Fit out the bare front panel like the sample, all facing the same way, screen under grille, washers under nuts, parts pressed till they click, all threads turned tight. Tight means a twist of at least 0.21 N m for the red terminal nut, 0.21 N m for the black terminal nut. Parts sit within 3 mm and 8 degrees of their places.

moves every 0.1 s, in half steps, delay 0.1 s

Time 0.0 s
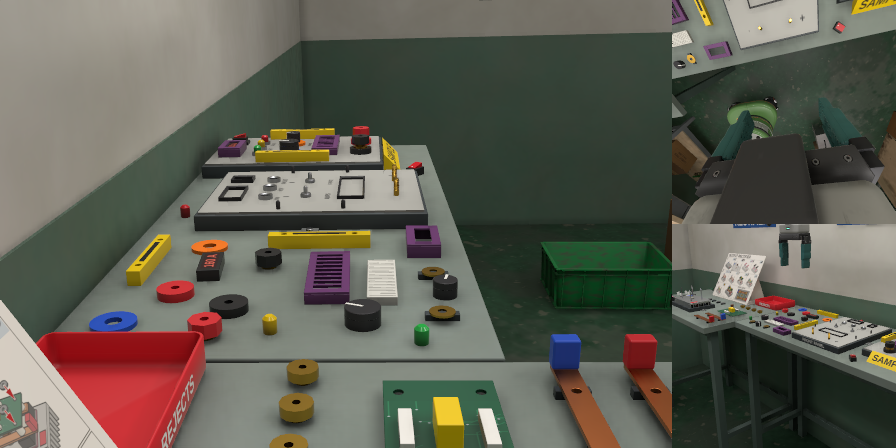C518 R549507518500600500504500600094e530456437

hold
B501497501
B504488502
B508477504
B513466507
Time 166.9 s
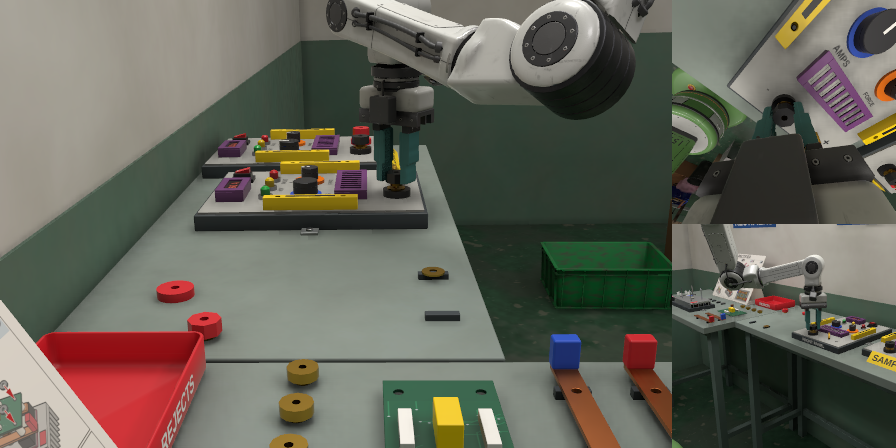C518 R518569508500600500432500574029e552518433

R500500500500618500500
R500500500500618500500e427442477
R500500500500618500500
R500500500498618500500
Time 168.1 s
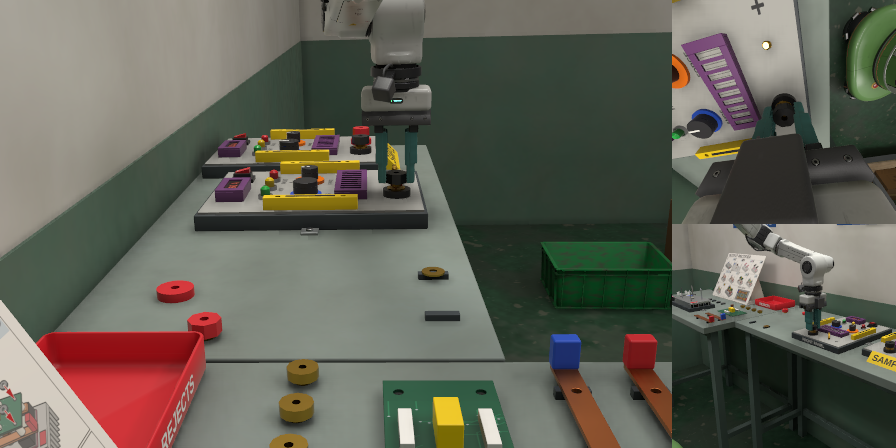C518 R518569508500600500596500472029e515481431

R500500498500616500500e464446528
R500500498500618500500
R500500500500618502500
R498500500500618502500
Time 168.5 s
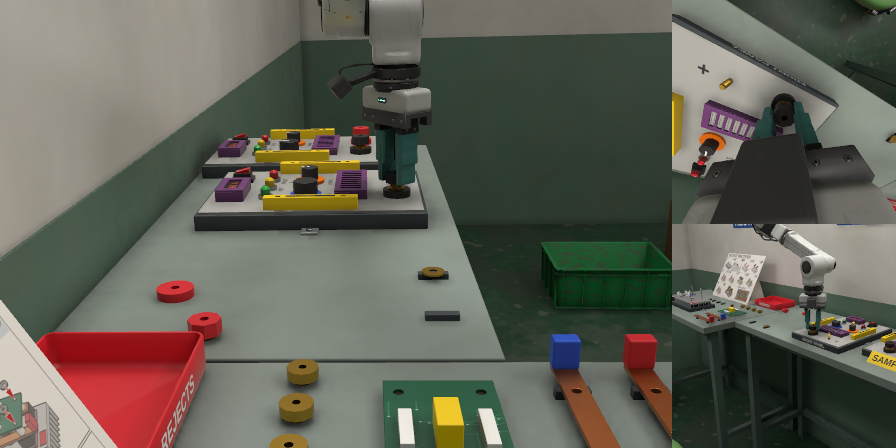C518 R518569508500600500541500409029e508470436

R498500500500618500500
R498500498500618500500e477454536
R498500498500610502510
R498500500500570502500
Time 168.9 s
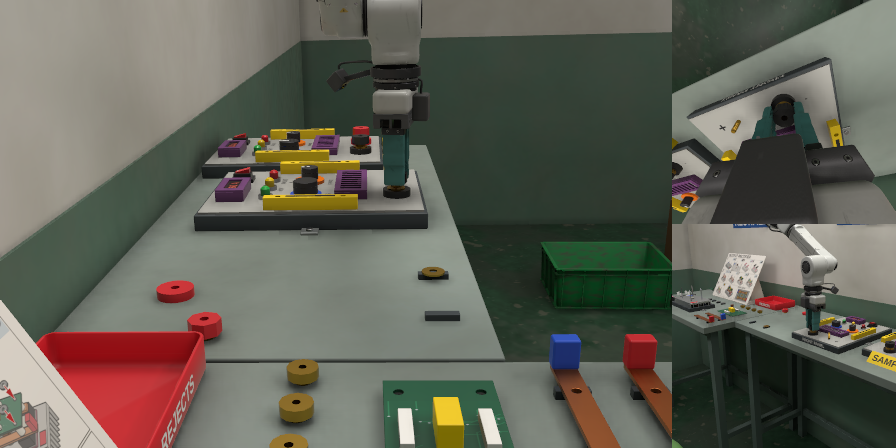C518 R518569508500600500459500409029e504461443

hold
R500500500500504500500
hold
hold
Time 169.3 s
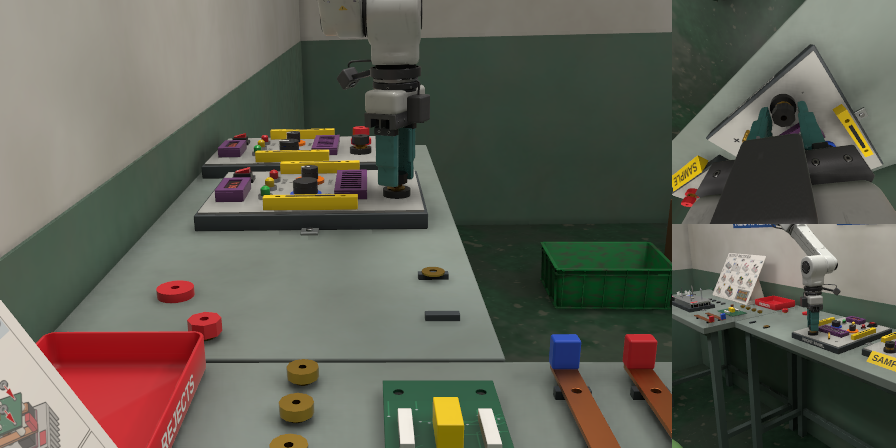C518 R518569508500600500449500414039e503460444

R500500500500492500500
R500500500500452500500
R500500500500408500500e514530477
R500500500500388502500
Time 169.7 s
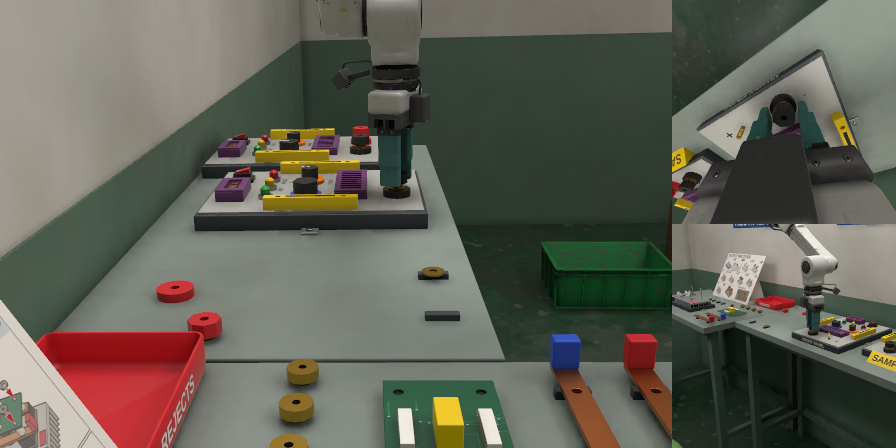C518 R518569508501600500481500402039e505464441

R500498500500384502500
R502500500500384500500
R500500500500384500500e526546472
R500500500500384500500
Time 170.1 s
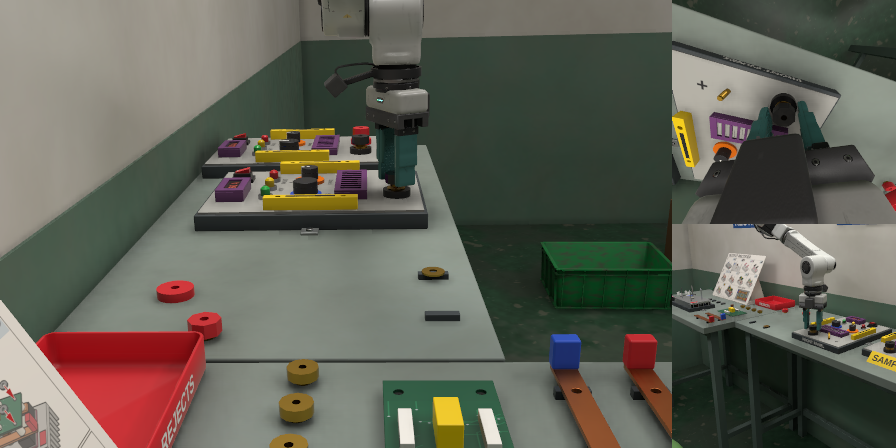C518 R518569508500600500561500421039e510473434

R500500500500384500500
R500500500500384500500e534550478
R500500500498384500500
R500500500498384500500
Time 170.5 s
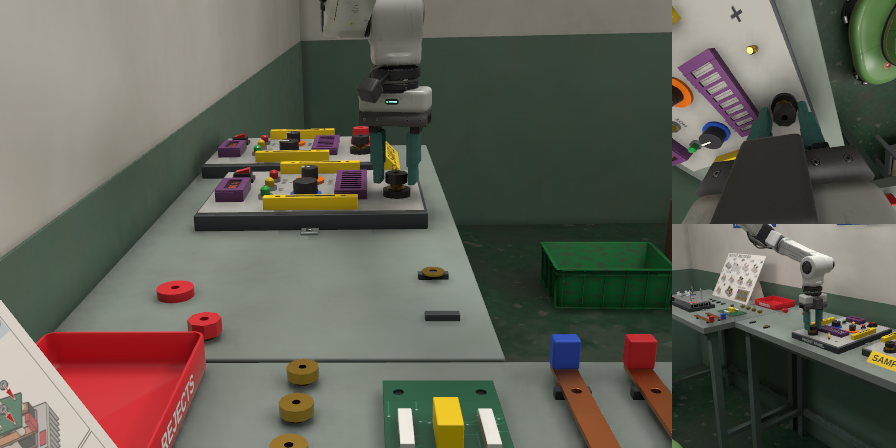C518 R518569508500600500600500505039e518484430

R502500500500384502500
R502500500500384502500e545554489
R500500502500384500500
R498500500500384500500
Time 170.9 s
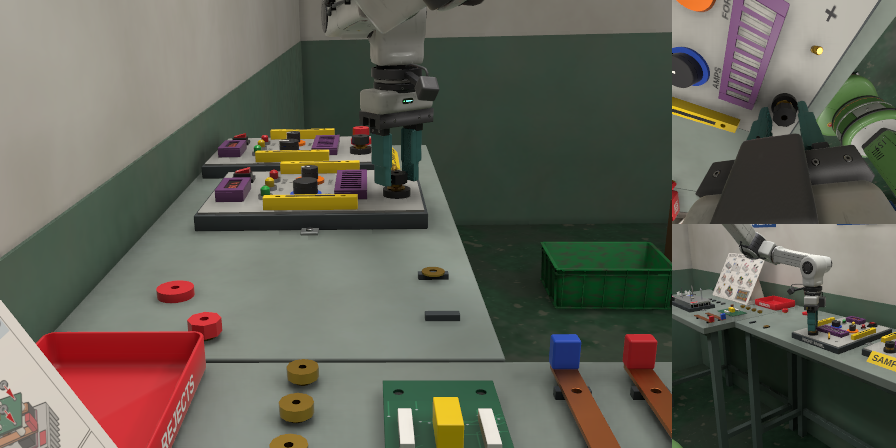C518 R518569508500600500570500572039e528496427

R500500500500384500500
R502500500500384500500e558556506
R502500500500384500500
R500498500498384502500
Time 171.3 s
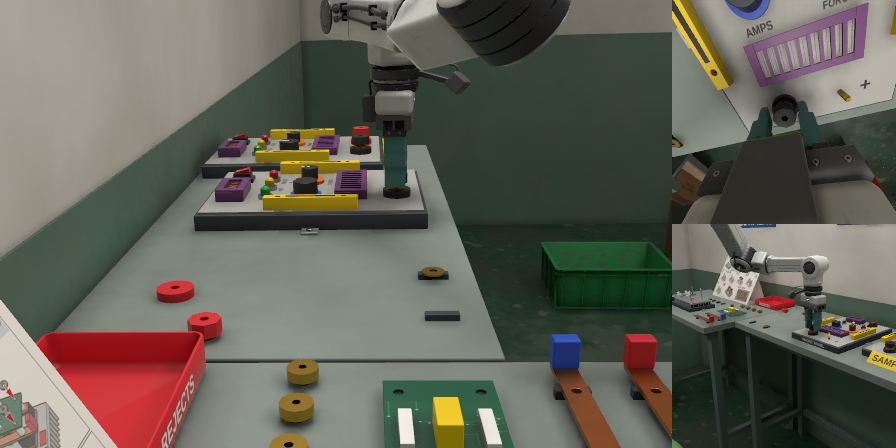C518 R518569508500600500480500598039e541509428

R500498500498384502500
R500500502500384500500e566550529
R500500500500392500487
R500500500500432500500
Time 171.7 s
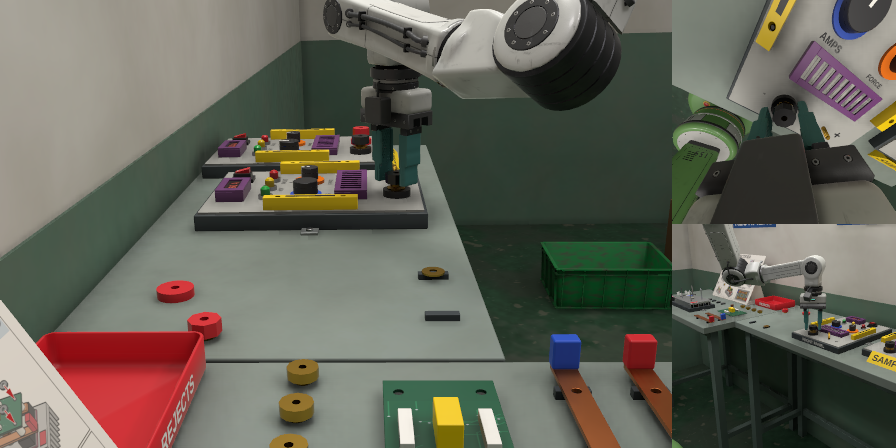C518 R518569508500600500420500560039e555520434

hold
hold
hold
hold
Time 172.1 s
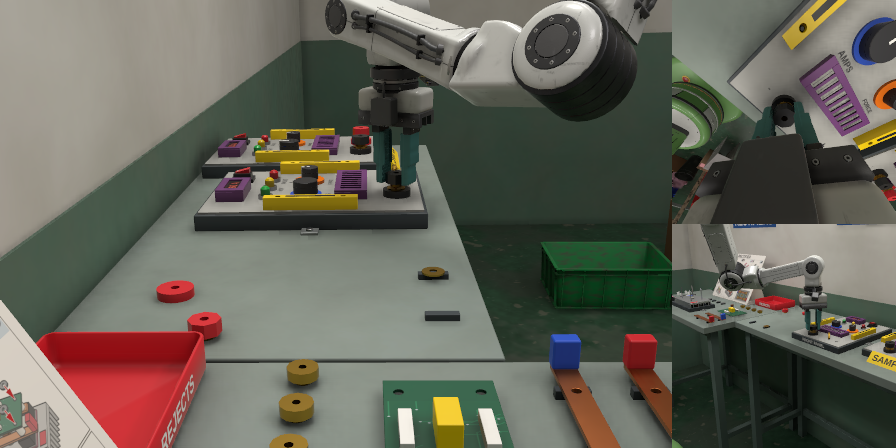C518 R518569508500600500414500551029e557521435

hold
R500498500500500502496
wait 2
R500500500500548500500
R500500500500596500500e436458469
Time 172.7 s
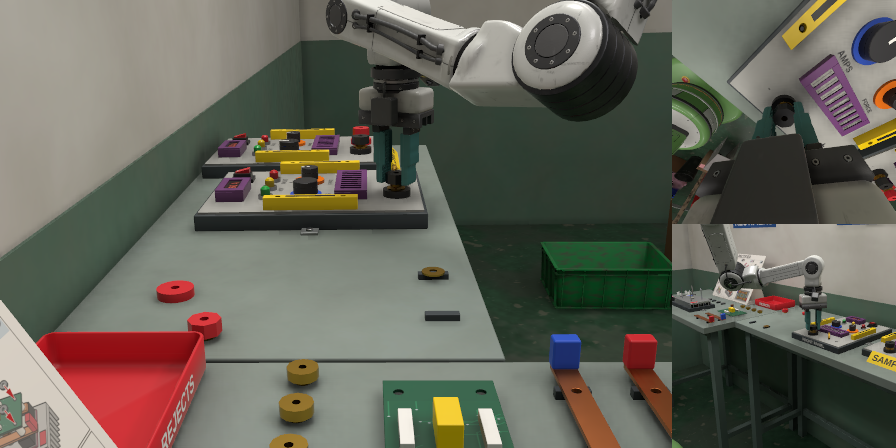C518 R518569508500600500421500561029e555520434

R500500500500616500500
R500500500500618500500
R500500500500618500500e429440481
R500500500500618500500
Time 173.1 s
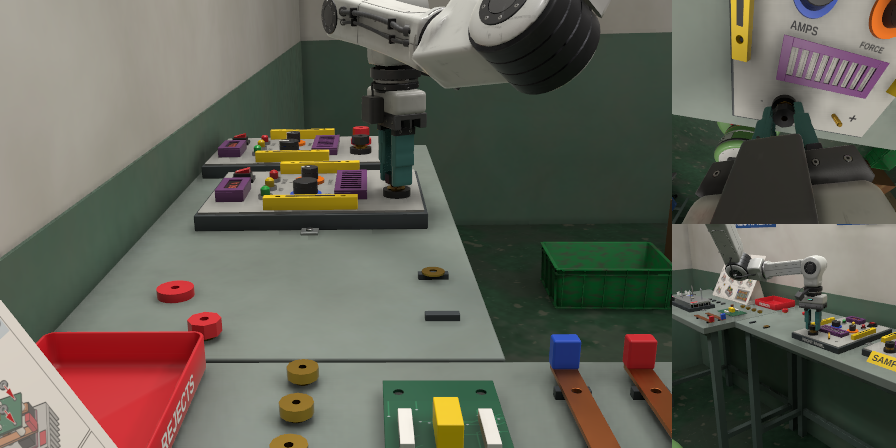C518 R518569508500600500495500600029e540508428

R500500500500616500500
R500500500500616500500
R500500500500618500500e440438502
R500500498500618500500
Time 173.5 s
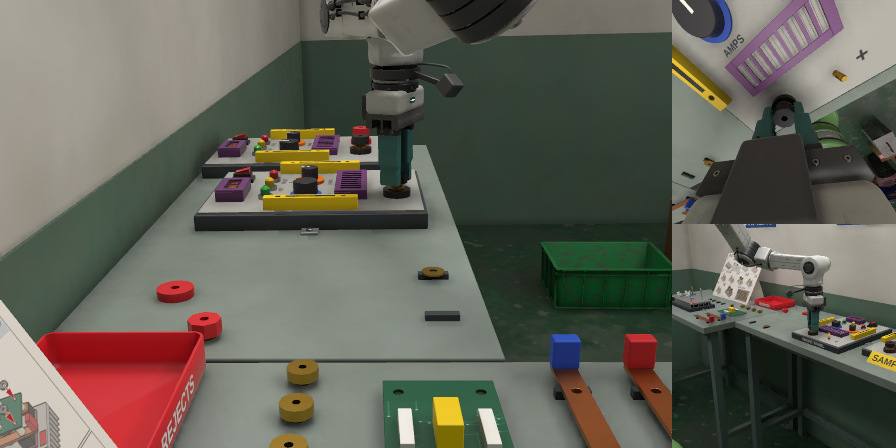C518 R518570508500600500572500569029e527496427

R500500498500618500500
R500500498500616500500e453440515
R500500498500616500500
R500500498500618500500
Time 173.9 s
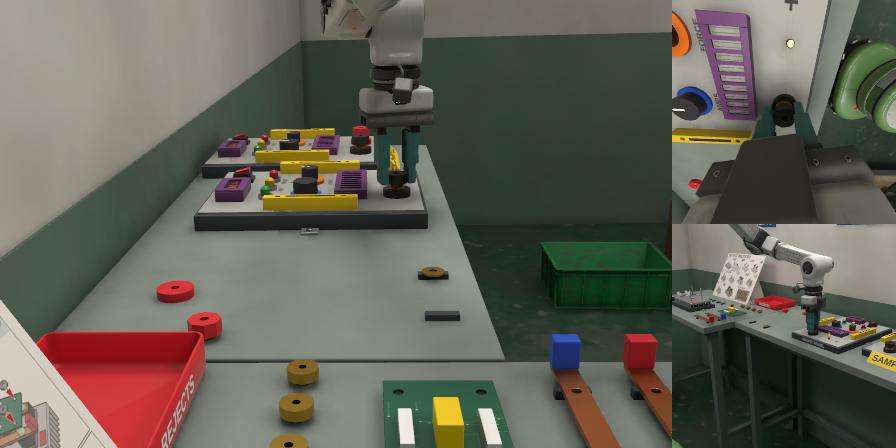C518 R518570508500600500600500501029e517483430

R500500498500618500500
R498500498500616500500e464444528
R498500498500616500500
R498500498500618502500
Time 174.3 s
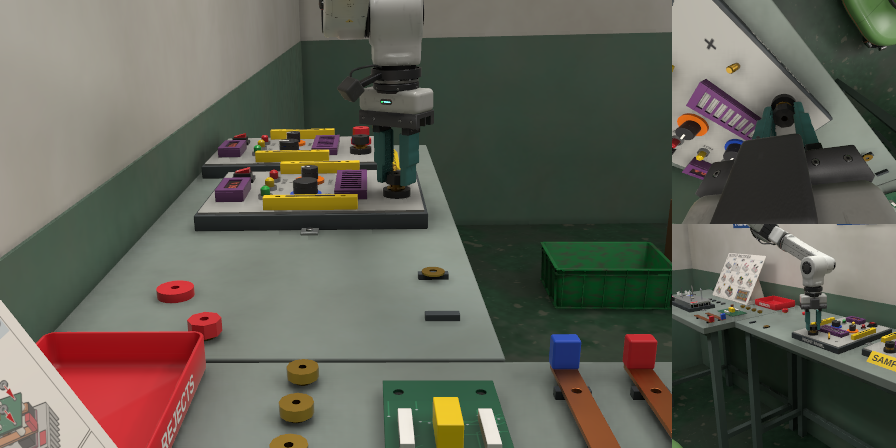C518 R518570508501600500558500418029e509472436

R498500498500618502500
R498500498500616502500e476452534
R498500498500616500500
R498500500500610500510
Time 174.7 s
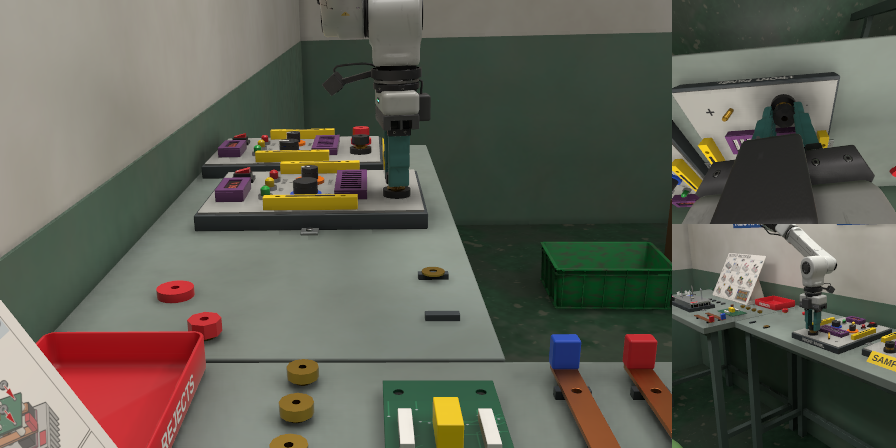C518 R518570508500600500476500403029e504463442

R498500500500570502500
R498498500500526502500
R498498500500504500500
R500500500500492500500
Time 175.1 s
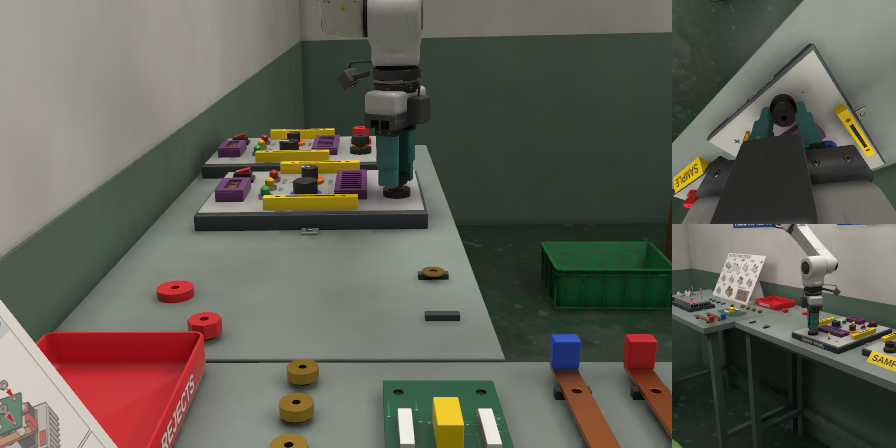C518 R518569508500600500447500415039e503460445

R502500500500452500500e505514488
R502500500500410500500
R500500498500388500500
R500500498500384500500e522544467
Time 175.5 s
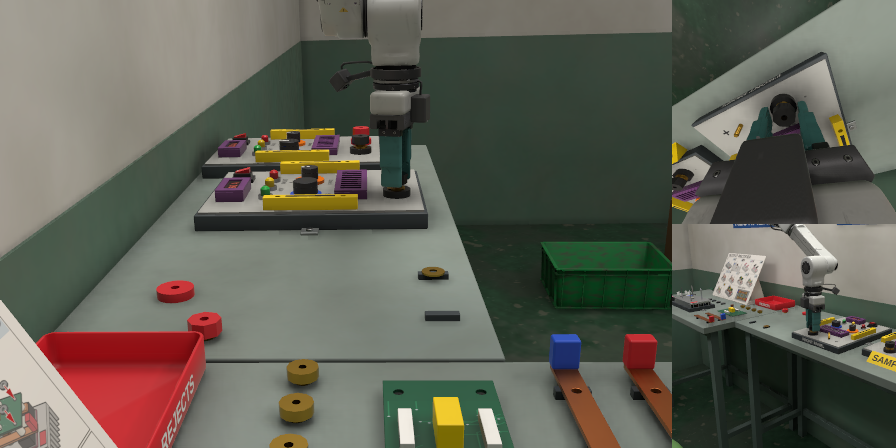C518 R518570508500600500488500401039e506466440

R500500500500384500500
R500500502500384502500
R500500500500384502500e528548474
R502500500500384500500
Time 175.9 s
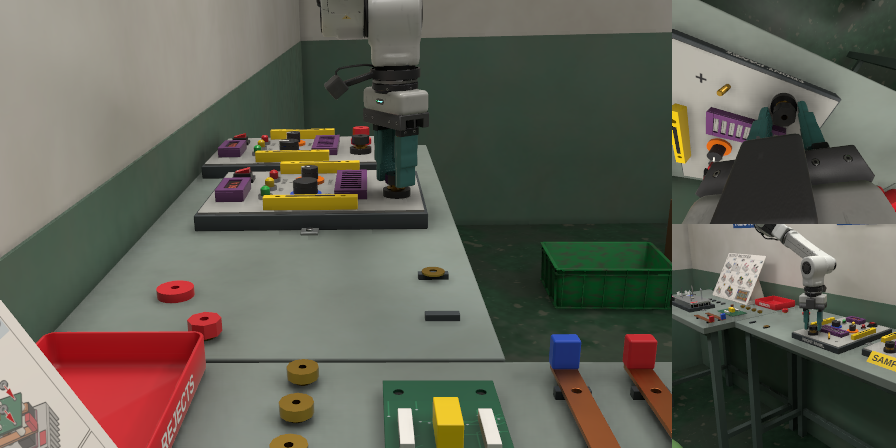C518 R518570508500600500567500426039e511475434

R502500500500384500500
R500500500500384500500e535550480
R500498500500384500500
R500500500500384500500
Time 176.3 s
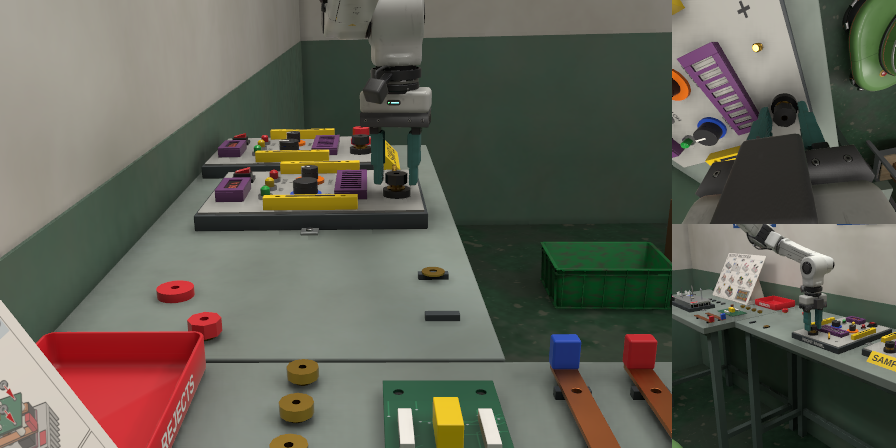C518 R518570508500600500599500513039e519486429

R502500500500384500500
R502500500498384500500e547556493
R500500500498384500500
R500500502500384502500
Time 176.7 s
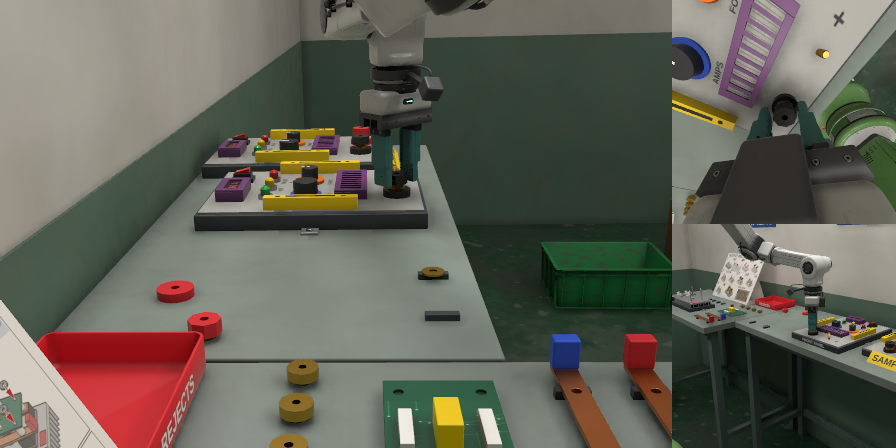C518 R518570508500600500555500584039e530499427

R500498500500384502500e558556504
R500498500500384500500
R500500500500384500500
R502500500500384500500e567554521
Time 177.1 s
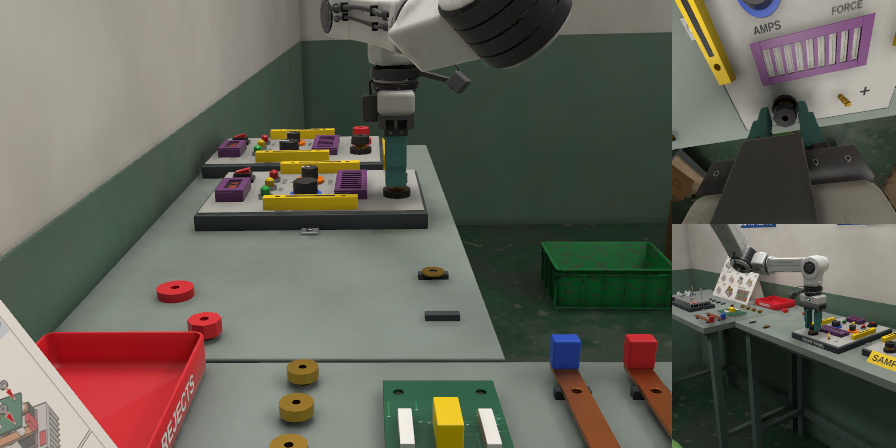C518 R518570508500600500472500596039e543511429

R500500500500384502500
R500500500500392502487
R502500502500432500500
R500500500500474500500
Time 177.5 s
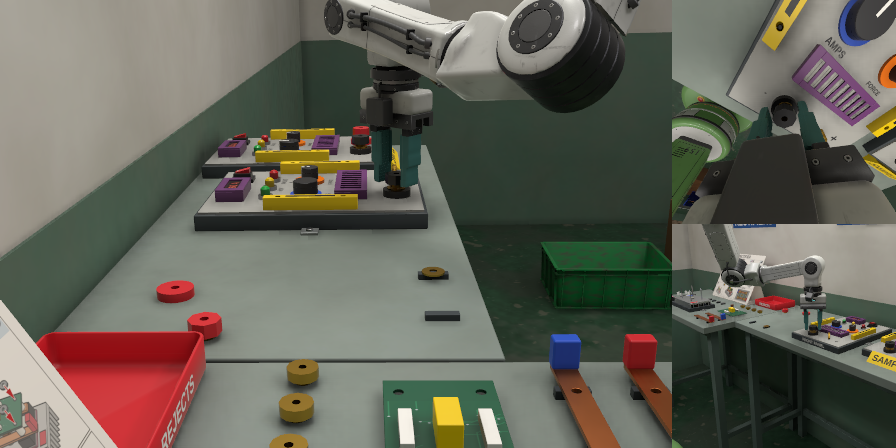C518 R518570508500600500416500554039e556521434

Re494496500
hold
hold
hold
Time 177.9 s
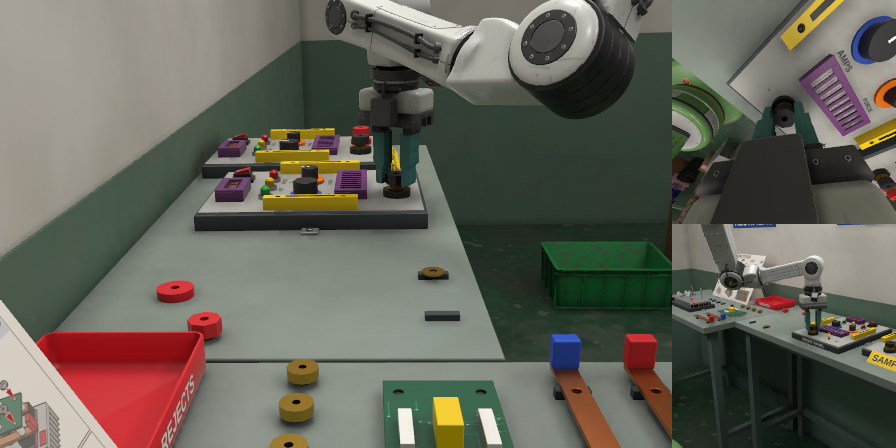C518 R518570508500600500415500552029e556520434

hold
R500500502500548500496
R500500502500596500500
R500500502500616500500e426446471
R502500500500618500500
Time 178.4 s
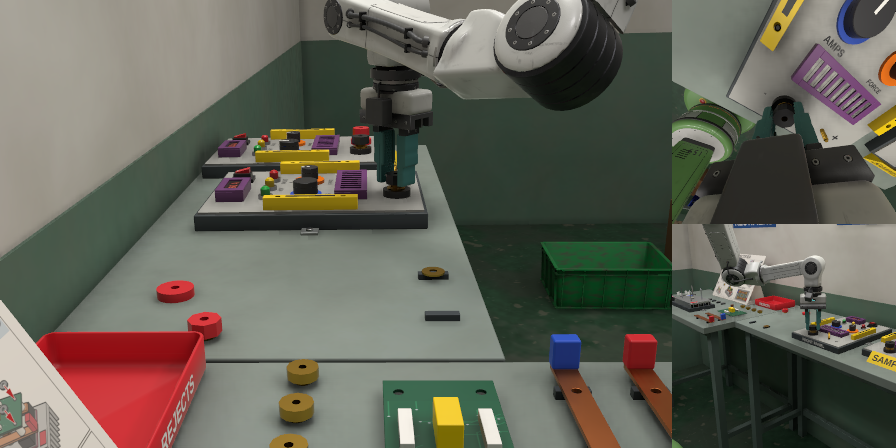C518 R518570508500600500455500589029e546513430

R502500500500618500500
R502500500500616500500
R502500500500616500500e436440495
R502500500498616500500
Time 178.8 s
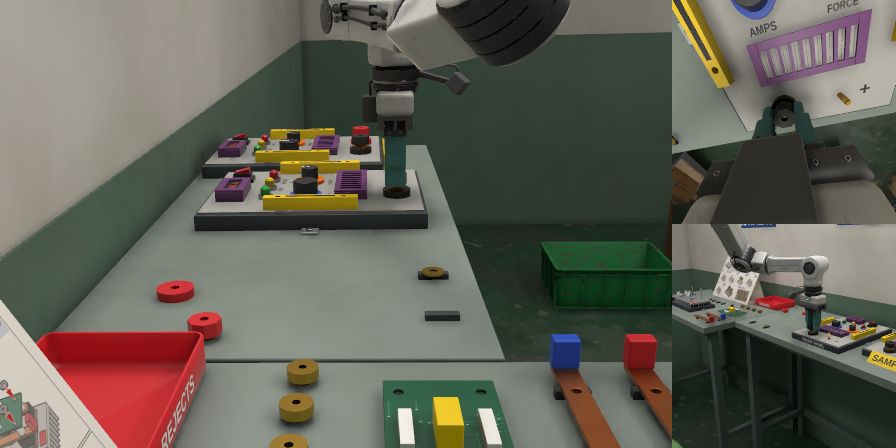C518 R518570508500600500539500592029e532501427

R502500498498616500500
R502500498500618500500
R500500498500618500500e449438512
R500500498498616500500
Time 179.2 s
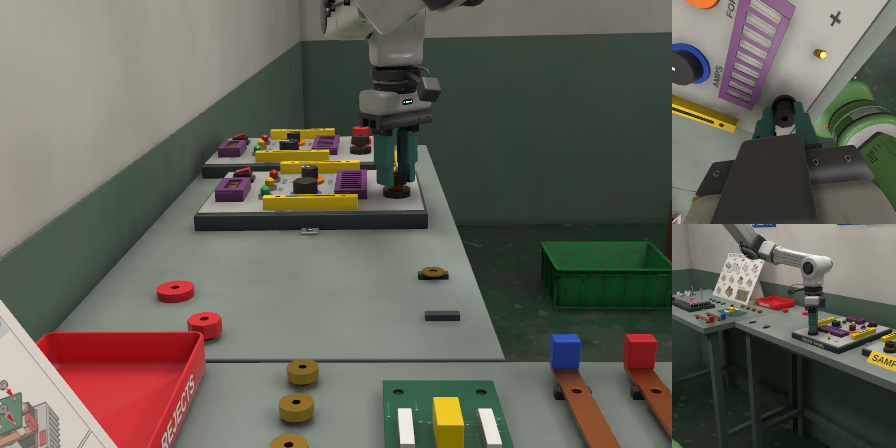C518 R518570509500600501595500530029e521489429

R500500498498616500500
R500500498500616500500
R498500498500618500500e462446525
R498500498500618502500
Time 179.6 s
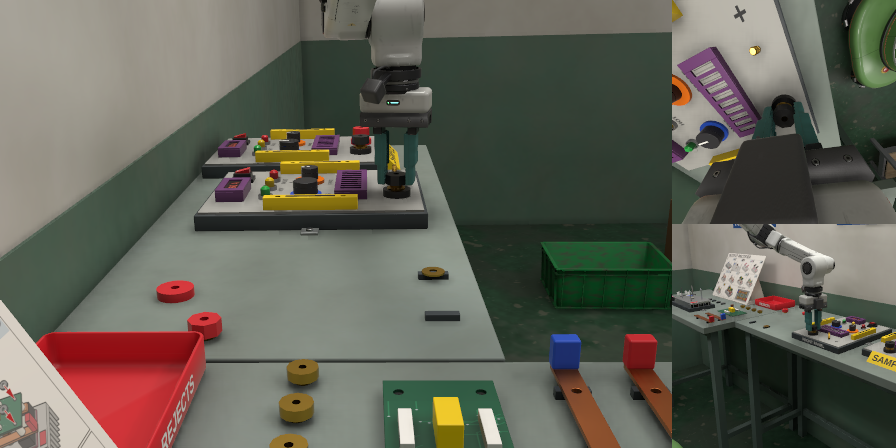C518 R518570509500600500590500457029e512477433

R498500498500616502500
R498500498500616502500e472450532
R498500498500616502500
R496500498500618502500
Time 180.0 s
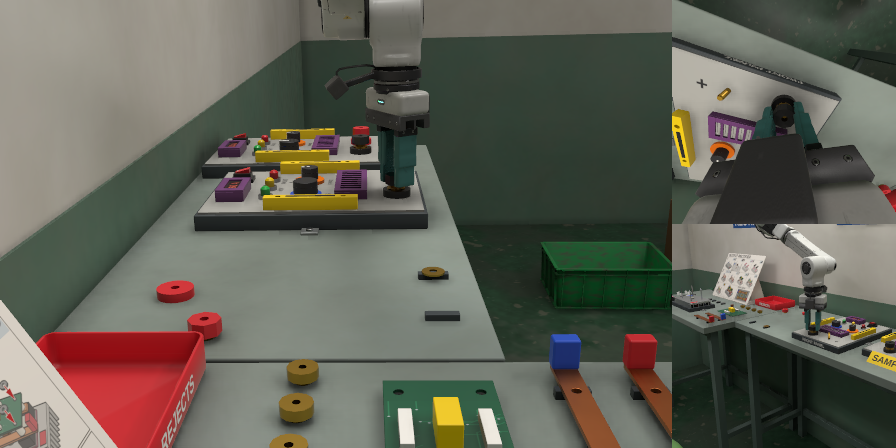C518 R518570508500600500516500401029e506467439

R496500498500618502500
R496500500500608500510e484462535
R496500500500568500500
R496500500500526502500
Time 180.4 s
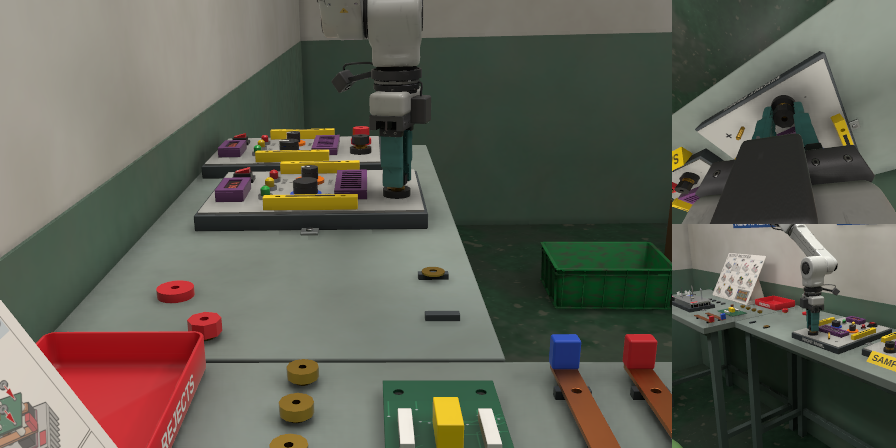C518 R518570508501600500450500414029e503459446

hold
hold
R502498500
R502498500500492500500
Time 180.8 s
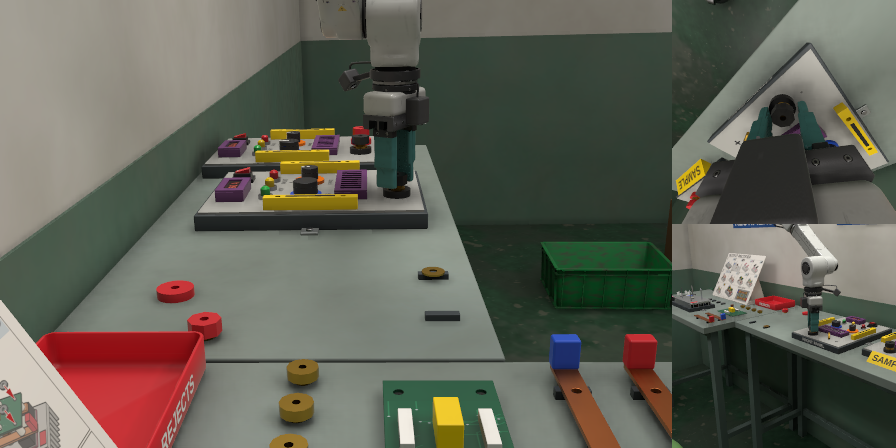C518 R518570508500600500445500416039e503459446

R502500500500452500500
R500500500500410500500
R500500500500388500500e516538467
R500500500500384502500
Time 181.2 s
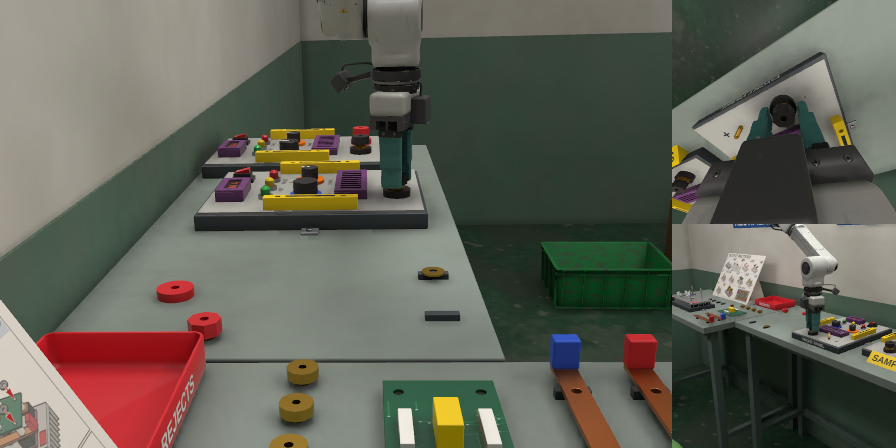C518 R518570508500600500486500401039e505465441

R502500502500384502500
R500498500500384500500e526546470
R500500500500384500500
R500500500500384502500
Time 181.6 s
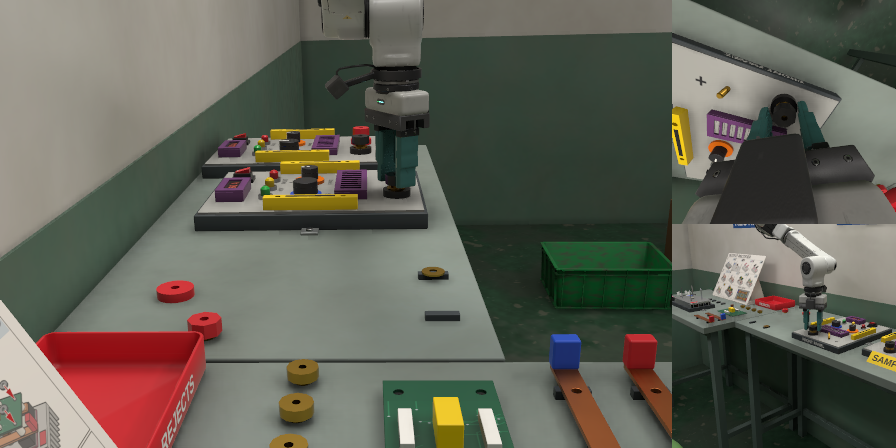C518 R518570508500600500573500432039e511475434

R500500500500384502500e532548476
R500500500500384500500
R500500500500384500500
R500500500500384500500
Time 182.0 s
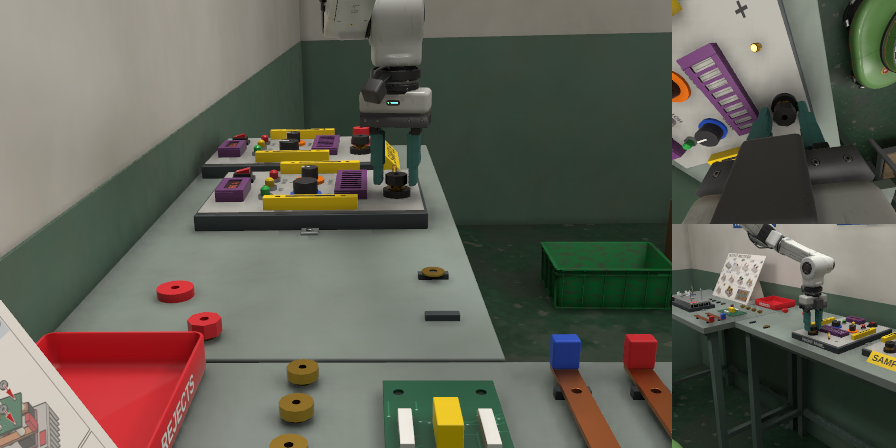C518 R518570508500600500599500511039e519486429

R500498500500384500500e543552487
R502498500500384500500
R502500502500384502500
R500500502500384502500
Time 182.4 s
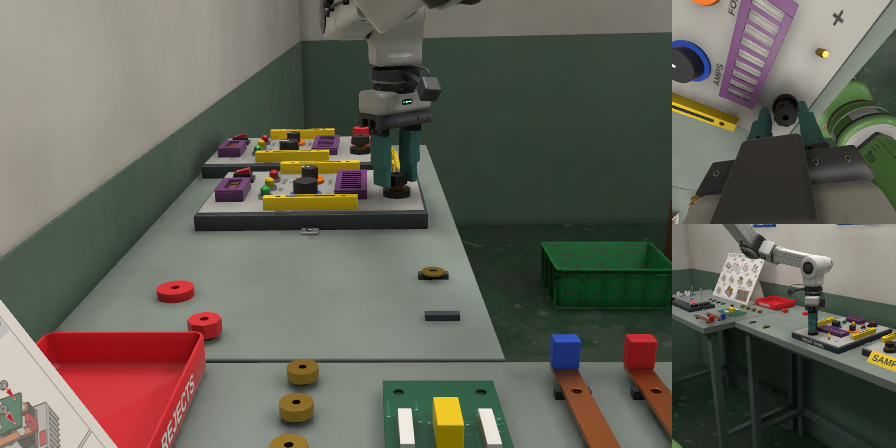C518 R518570508500600500557500582039e529498427

R500500500500384500500e554556504
R500500498500384500500
R500500500500384500500
R502500502500384500500e567554521
